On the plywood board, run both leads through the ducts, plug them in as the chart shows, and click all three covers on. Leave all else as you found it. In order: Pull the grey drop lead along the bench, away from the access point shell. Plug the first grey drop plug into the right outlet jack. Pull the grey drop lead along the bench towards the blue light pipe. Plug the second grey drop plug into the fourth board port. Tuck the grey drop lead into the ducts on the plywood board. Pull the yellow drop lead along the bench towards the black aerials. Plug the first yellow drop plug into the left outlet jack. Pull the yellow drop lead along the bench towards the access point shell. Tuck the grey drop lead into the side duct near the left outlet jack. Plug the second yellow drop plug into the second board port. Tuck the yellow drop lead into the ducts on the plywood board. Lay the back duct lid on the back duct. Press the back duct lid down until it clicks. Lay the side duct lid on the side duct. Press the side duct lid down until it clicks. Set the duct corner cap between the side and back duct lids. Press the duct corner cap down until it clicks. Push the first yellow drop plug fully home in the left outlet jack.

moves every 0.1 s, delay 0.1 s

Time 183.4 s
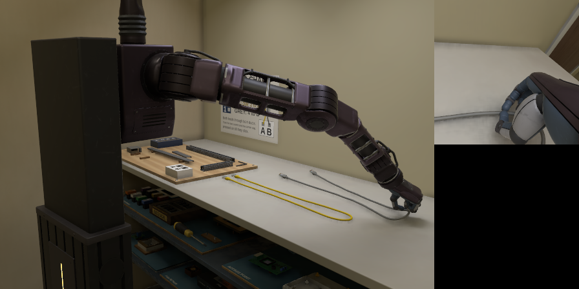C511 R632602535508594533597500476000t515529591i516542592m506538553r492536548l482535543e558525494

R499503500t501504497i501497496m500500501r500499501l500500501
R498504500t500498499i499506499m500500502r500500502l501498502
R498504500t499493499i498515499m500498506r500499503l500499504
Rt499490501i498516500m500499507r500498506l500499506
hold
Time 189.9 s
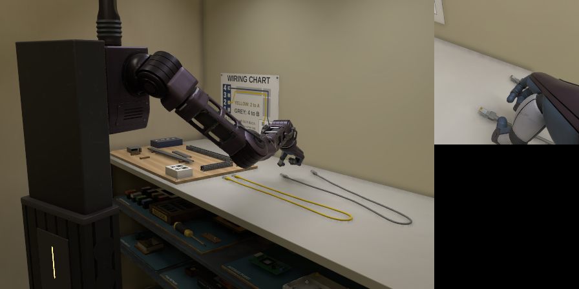C511 R565593629479591537586499551015t514520590i514559591m505536562r492534556l482533550e522559541

hold
hold
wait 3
R500499500
hold
hold
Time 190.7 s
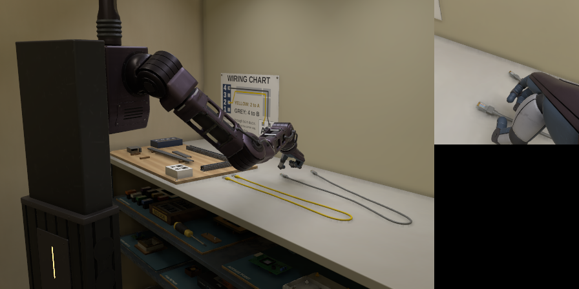C511 R565595627479590537587500550015t514520590i514559591m505536562r492534556l482533550e521560540

R499501502499500500500
R498513512498499499500
R496525521498497499500
R496526518499498499500
R498520508
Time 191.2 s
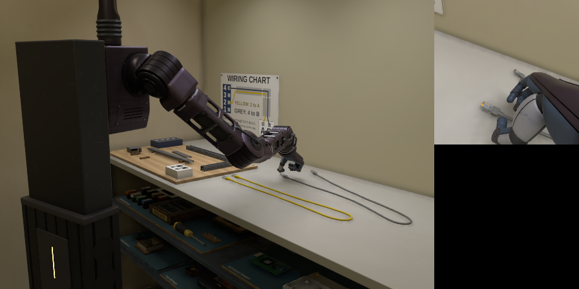C511 R565600632478591535586501552015t514520590i514559591m505536562r492534556l482533550e520559546

R499511501500500499500
hold
hold
hold
hold
R499501500
